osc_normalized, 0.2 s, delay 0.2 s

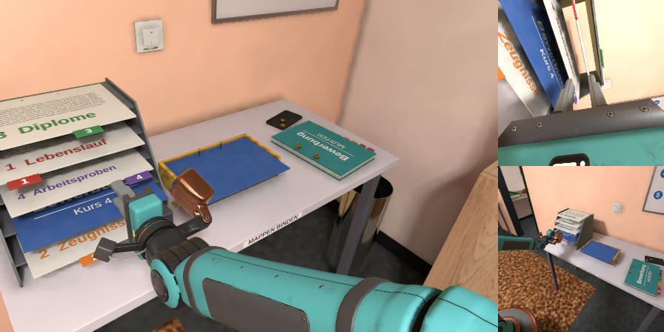R 797 -36 197, 100 -7 0, 0 0 100, 26. Base. Camera 270 199 641, 56 -61 -56, -70 -71 8

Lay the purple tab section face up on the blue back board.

[0.011, -0.001, -0.009, 0.000, 0.000, 0.000, 0.53, 0.000, 0.000, 0.000]
